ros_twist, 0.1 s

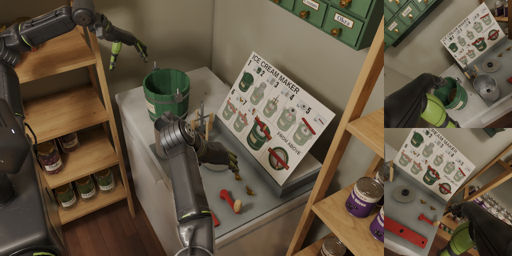R 522 -52 1112, 0 0 -100, 100 0 0, 96, tips 15 -12 123, 21 106 124, 4 106 125, -13 107 122, -28 104 102. L 448 399 1230, 0 0 -100, -100 0 0, 96, tips 15 12 123, 21 -106 124, 4 -106 125, -13 -107 122, -28 -104 102. Base. Camera 205 -572 1852, 32 65 -69, 89 -45 0

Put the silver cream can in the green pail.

right_twist: {linear: {x: 0.000, y: 0.000, z: 0.000}, angular: {x: 0.00, y: 0.00, z: 0.00}}
right_gripper: {position: 0.096}
right_thumb: {thumb_x: 0.000, thumb_y: 0.000, thumb_z: 0.000}
right_index: {index_x: 0.000, index_y: 0.000, index_z: 0.000}
right_middle: {middle_x: 0.000, middle_y: 0.000, middle_z: 0.000}
right_ring: {ring_x: 0.000, ring_y: 0.000, ring_z: 0.000}
right_little: {little_x: 0.000, little_y: 0.000, little_z: 0.000}
left_twist: {linear: {x: 0.000, y: 0.000, z: 0.000}, angular: {x: 0.00, y: 0.00, z: 0.00}}
left_gripper: {position: 0.096}
left_thumb: {thumb_x: 0.000, thumb_y: 0.000, thumb_z: 0.000}
left_index: {index_x: 0.000, index_y: 0.000, index_z: 0.000}
left_middle: {middle_x: 0.000, middle_y: 0.000, middle_z: 0.000}
left_ring: {ring_x: 0.000, ring_y: 0.000, ring_z: 0.000}
left_little: {little_x: 0.000, little_y: 0.000, little_z: 0.000}
cmd_vel: {linear: {x: 0.035, y: 0.026}, angular: {z: -0.39}}
